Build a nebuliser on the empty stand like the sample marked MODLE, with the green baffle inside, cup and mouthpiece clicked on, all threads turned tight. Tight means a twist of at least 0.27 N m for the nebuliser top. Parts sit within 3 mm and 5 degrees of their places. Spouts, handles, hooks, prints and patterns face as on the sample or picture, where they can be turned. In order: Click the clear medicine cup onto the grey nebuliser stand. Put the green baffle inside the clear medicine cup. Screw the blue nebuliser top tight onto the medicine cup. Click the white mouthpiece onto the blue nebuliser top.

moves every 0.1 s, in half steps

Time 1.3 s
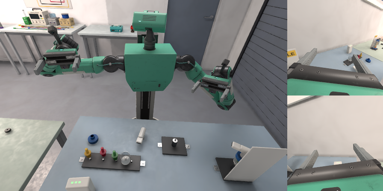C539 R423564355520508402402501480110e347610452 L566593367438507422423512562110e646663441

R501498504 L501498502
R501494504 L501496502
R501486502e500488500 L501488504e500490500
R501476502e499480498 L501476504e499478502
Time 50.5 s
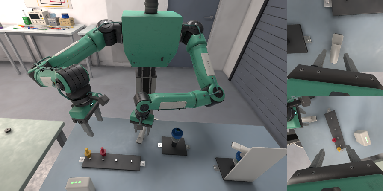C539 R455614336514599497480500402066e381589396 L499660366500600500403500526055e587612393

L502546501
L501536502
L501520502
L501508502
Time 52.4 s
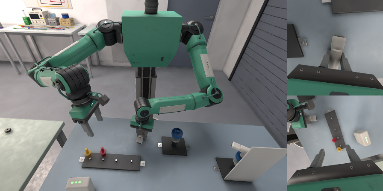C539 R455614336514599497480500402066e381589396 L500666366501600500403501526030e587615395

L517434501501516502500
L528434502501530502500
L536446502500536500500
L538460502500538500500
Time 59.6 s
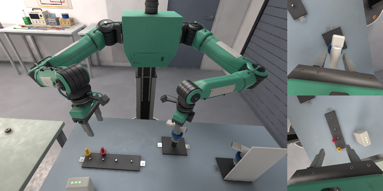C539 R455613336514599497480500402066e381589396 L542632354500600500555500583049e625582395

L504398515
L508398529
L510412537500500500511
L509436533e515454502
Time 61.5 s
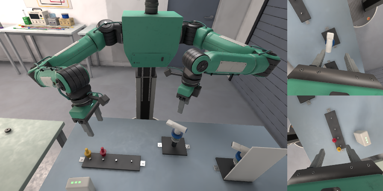C539 R455613336514599497480500402066e381589396 L544607362500600500555500583060e629567395

hold
hold
hold
hold
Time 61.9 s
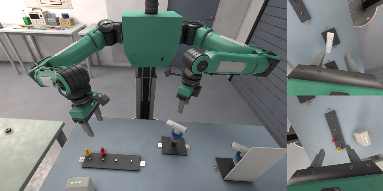C539 R455613336514599497480500402066e381589396 L544607362500600500555500583060e629567395

done
